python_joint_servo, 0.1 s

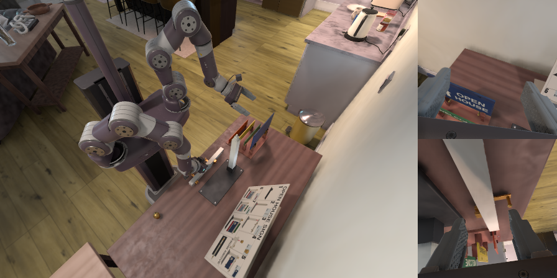R joints -46 57 61 64 -44 -43 -3, 252 159 70, -1 66 -75, -100 -2 0, 56. L joints 54 -12 47 133 142 51 1, 345 400 423, 81 30 -50, 29 -95 -10, 94. Torso joints 846. Base. Camera 630 -224 1071, -39 43 -81, 76 64 -2
right.servo_j([-0.795, 0.990, 1.072, 1.125, -0.764, -0.754, -0.048])
right.gripper.move(0.056)
left.servo_j([0.941, -0.207, 0.828, 2.321, 2.478, 0.890, 0.024])
left.gripper.move(0.094)
torso.move(0.846)
base.move(0.000, 0.000, 0.000)

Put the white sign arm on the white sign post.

right.servo_j([-0.805, 1.106, 1.034, 1.037, -0.760, -0.750, -0.035])
left.servo_j([0.940, -0.208, 0.829, 2.322, 2.479, 0.891, 0.023])
